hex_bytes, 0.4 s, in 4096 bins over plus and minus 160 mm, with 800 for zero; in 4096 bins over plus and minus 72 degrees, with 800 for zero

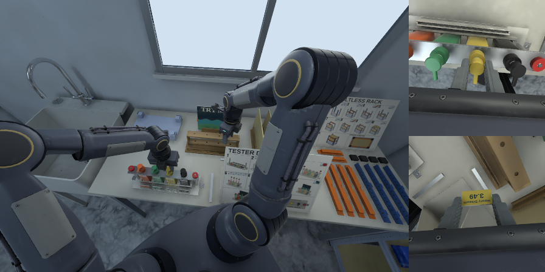R 111 591 448, 0 100 -1, 58 0 81, 47. L -159 638 312, 0 100 0, 100 0 -10, 23. Base. Head -25 52. Camera 799, 0 79 61, 100 0 0

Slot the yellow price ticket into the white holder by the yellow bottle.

8008008008008008009F67FF7FA7FF800800800DD8800800800800800
